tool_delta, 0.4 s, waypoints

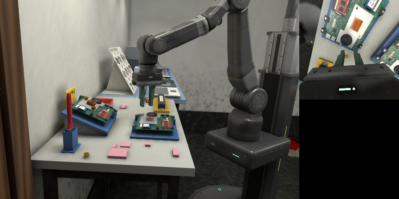R -2 234 901, 0 100 -1, -86 0 -51, 28. Camera 309, 1 24 97, 100 -4 0

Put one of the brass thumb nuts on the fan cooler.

R447481518500499457500
